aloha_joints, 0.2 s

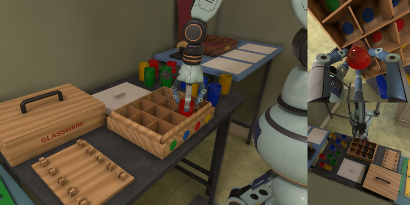R joints -9 17 136 -1 19 82, 314 54 98, 0 1 -100, 30 -95 -1, 53, tips 0 -35 147, 31 17 147, -29 16 146. Torso joints 289. Base. Camera 91 768 482, 40 -79 -46, -89 -46 3
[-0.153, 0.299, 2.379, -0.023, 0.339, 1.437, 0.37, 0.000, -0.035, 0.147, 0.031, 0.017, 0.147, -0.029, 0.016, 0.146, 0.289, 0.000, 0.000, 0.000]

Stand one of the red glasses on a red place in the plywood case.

[-0.153, 0.298, 2.379, -0.021, 0.341, 1.435, 0.44, 0.000, -0.041, 0.147, 0.036, 0.020, 0.146, -0.035, 0.019, 0.146, 0.289, 0.000, 0.000, 0.000]
